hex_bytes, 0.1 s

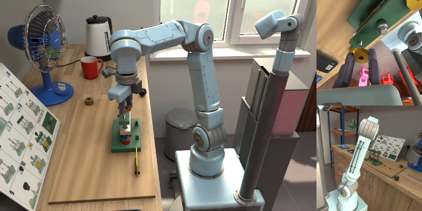R -88 487 750, 0 100 1, 44 -1 90, 29. Base. Camera 664, 1 54 84, 100 -1 0

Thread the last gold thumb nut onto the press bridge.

7FC7F08198007F47EDBC6800800800
